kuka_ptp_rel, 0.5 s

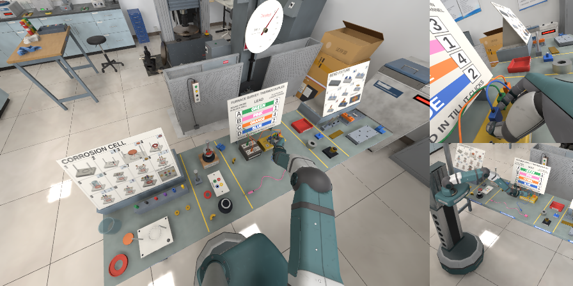R joints -48 77 67 -27 69, 563 609 66, 0 84 -55, 100 -1 -1, 15, tips 15 26 124, 15 66 125, 7 46 61. Torso joints 707. Base. Head 65 55. Camera -30 239 848, 24 52 -82, 91 -42 0

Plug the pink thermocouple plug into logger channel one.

PTP_REL {A1 2.00, A2 -8.35, A3 12.74, A4 -4.45, A5 -0.05}
GRIP(16.8)
SET_index({index_x 0.0, index_y 0.9, index_z -0.1})
SET_middle({middle_x 0.0, middle_y -1.0, middle_z 7.0})
